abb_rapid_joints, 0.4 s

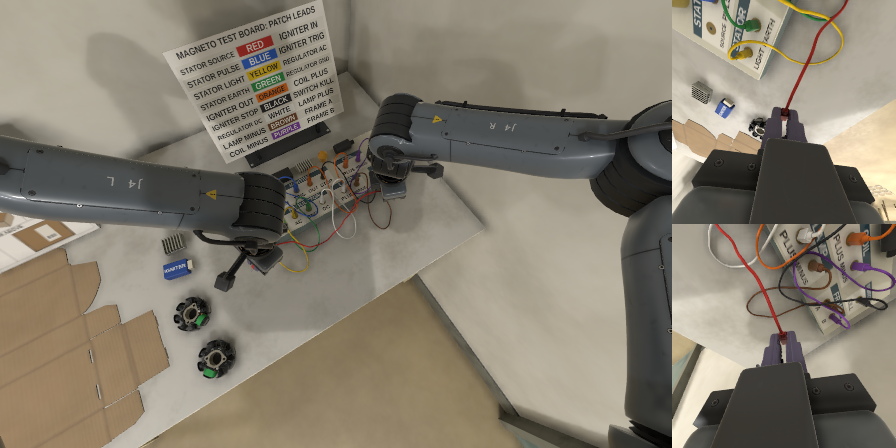R joints 100 21 -115 89 -73 -6 64, 564 -155 144, 23 -16 -96, 97 9 22, 11. L joints 114 18 -128 118 -69 8 140, 395 166 144, 0 26 -97, -68 -70 -19, 11. Torso joints 426. Base. Head -3 66. Camera 219 -3 736, 40 -2 -92, -5 -100 0
T_ROB_R: MoveAbsJ [100.4,20.7,-114.6,89.5,-73.1,-6.1,64.4], vmax, fine, tool0;
T_ROB_R: g_MoveTo 10.9;
T_ROB_L: MoveAbsJ [113.6,17.5,-127.7,117.6,-68.6,7.9,139.6], vmax, fine, tool0;
T_ROB_L: g_MoveTo 11.0;
Set_torso [426.4];
Set_base [0.0,0.0,0.0];
Set_head [-3.0,66.4];

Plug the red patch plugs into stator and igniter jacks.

T_ROB_R: MoveAbsJ [98.2,17.8,-106.6,89.5,-68.1,-4.6,77.6], vmax, fine, tool0;
T_ROB_R: g_MoveTo 0.0;
T_ROB_L: MoveAbsJ [115.9,33.6,-126.6,124.9,-66.7,-5.6,141.5], vmax, fine, tool0;
T_ROB_L: g_MoveTo 0.1;
Set_base [0.1,0.0,0.0];
Set_head [-3.1,66.4];
